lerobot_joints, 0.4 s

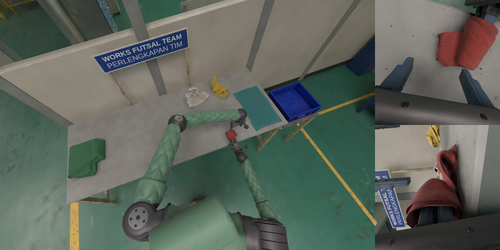R joints -2 24 -20 97 144 -5 139, 749 -193 829, 90 43 -2, 5 -14 -99, 4. L joints 78 -1 -107 65 85 -70 96, 809 -232 890, 0 0 -100, -46 89 0, 78. Torso joints 854. Base. Camera 151 -10 2160, 45 14 -88, 12 -99 -9
{"right_j1.pos": -2.0, "right_j2.pos": 23.5, "right_j3.pos": -20.1, "right_j4.pos": 96.9, "right_j5.pos": 143.5, "right_j6.pos": -5.3, "right_j7.pos": 138.5, "right_grip.pos": 3, "left_j1.pos": 77.7, "left_j2.pos": -1.4, "left_j3.pos": -106.8, "left_j4.pos": 64.8, "left_j5.pos": 84.8, "left_j6.pos": -69.8, "left_j7.pos": 96.2, "left_grip.pos": 71, "t1.pos": 854.4, "forward.pos": 0.0, "left.pos": 0.0, "turn_left.pos": 0.0}

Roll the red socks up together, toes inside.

{"right_j1.pos": -1.3, "right_j2.pos": 25.0, "right_j3.pos": -21.1, "right_j4.pos": 96.6, "right_j5.pos": 152.2, "right_j6.pos": -4.6, "right_j7.pos": 148.3, "right_grip.pos": 0, "left_j1.pos": 78.5, "left_j2.pos": 0.1, "left_j3.pos": -107.8, "left_j4.pos": 67.8, "left_j5.pos": 84.9, "left_j6.pos": -69.2, "left_j7.pos": 96.7, "left_grip.pos": 71, "t1.pos": 854.2, "forward.pos": 0.1, "left.pos": 0.0, "turn_left.pos": 0.0}
